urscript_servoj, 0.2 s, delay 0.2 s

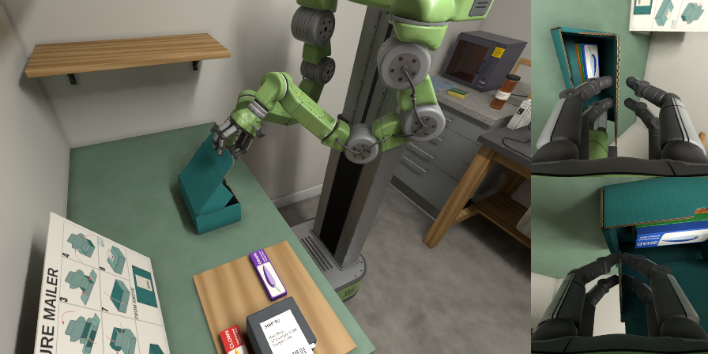R joints -15 -22 29 110 143 91 81, 520 -125 940, 67 0 -74, 6 100 5, 0, tips 18 -8 147, 18 9 147, -18 9 147, -18 -7 147. L joints -41 -34 73 86 5 -107 -112, 492 -3 1050, 71 2 -71, 71 2 71, 17, tips 19 16 146, 18 -16 146, -18 -15 147, -18 16 147. Torso joints 752. Base. Camera 715 693 1550, -37 -68 -64, -89 44 4
servoj([-0.2635, -0.3865, 0.5058, 1.9279, 2.4883, 1.5902, 1.4143]) # right
rq_move(254) # right
set_thumb([0.018, -0.008, 0.147]) # right
set_index([0.018, 0.009, 0.147]) # right
set_middle([-0.018, 0.009, 0.147]) # right
set_ring([-0.018, -0.007, 0.147]) # right
servoj([-0.7237, -0.6021, 1.2675, 1.4942, 0.0844, -1.8611, -1.9471]) # left
rq_move(221) # left
set_thumb([0.019, 0.016, 0.146]) # left
set_index([0.018, -0.016, 0.146]) # left
set_middle([-0.018, -0.015, 0.147]) # left
set_ring([-0.018, 0.016, 0.147]) # left
set_torso([0.752])
set_base([0.000, 0.000, 0.0000])

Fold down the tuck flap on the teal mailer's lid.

servoj([-0.2649, -0.3865, 0.5027, 1.9277, 2.4894, 1.5831, 1.4199]) # right
rq_move(224) # right
set_thumb([0.018, -0.018, 0.147]) # right
set_index([0.018, 0.018, 0.147]) # right
set_middle([-0.018, 0.018, 0.146]) # right
set_ring([-0.018, -0.017, 0.146]) # right
servoj([-0.7229, -0.6031, 1.2672, 1.4958, 0.0843, -1.8592, -1.9474]) # left
rq_move(254) # left
set_thumb([0.019, 0.008, 0.147]) # left
set_index([0.018, -0.007, 0.147]) # left
set_middle([-0.018, -0.006, 0.147]) # left
set_ring([-0.018, 0.012, 0.147]) # left
set_base([0.000, 0.000, 0.0002])
